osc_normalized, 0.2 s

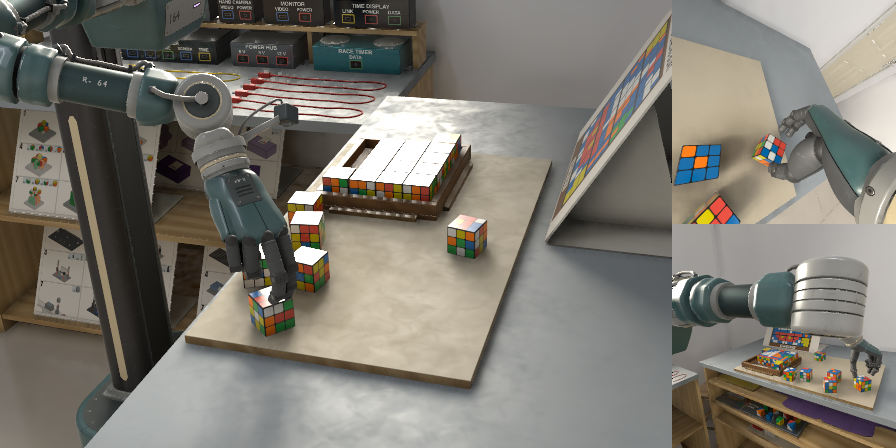R 474 -482 77, 0 0 -100, 78 -62 0, 51, tips 15 14 125, 24 79 126, 6 80 126, -10 40 66, -22 40 59. Base. Camera 942 -1360 657, -35 82 -46, 93 36 -6

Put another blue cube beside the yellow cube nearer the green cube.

[-0.002, -0.003, -0.086, 0.000, 0.000, 0.000, -0.06, 0.000, 0.000, 0.000, 0.000, 0.000, 0.000, 0.000, 0.000, 0.000, 0.000, 0.000, 0.000, 0.000, 0.000, 0.000, 0.000, 0.000, 0.000]
